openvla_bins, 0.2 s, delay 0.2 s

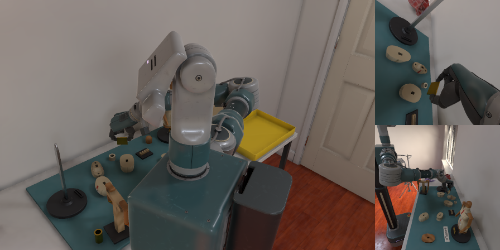R -252 52 1253, -11 59 80, -99 2 -14, 21, tips 15 22 124, 15 71 125, 6 45 63, -10 43 56, -22 42 51. Base. Camera 891, 5 -84 -54

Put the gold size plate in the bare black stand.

110 139 105 130 83 100 16 128 128 128 128 128 128 128 128 128 128 128 128 128 128 128 128 128 128
